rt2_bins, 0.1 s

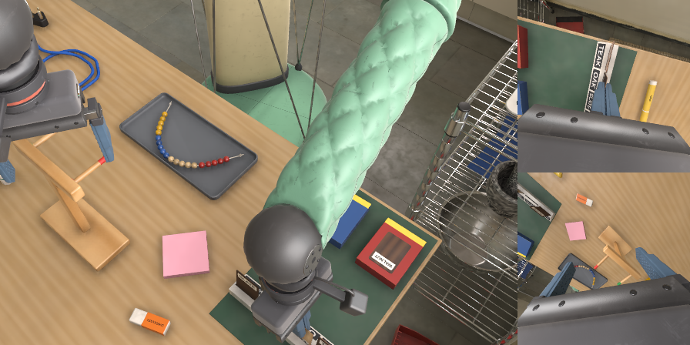R 783 -467 281, 0 0 -100, 0 -100 0, 110. L 994 -205 66, 16 11 -98, 57 -82 0, 0. Camera 1199 -319 771, -56 15 -82, 26 97 0

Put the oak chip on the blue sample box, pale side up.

0 128 128 128 128 128 128 0 128 128 130 128 128 128 255
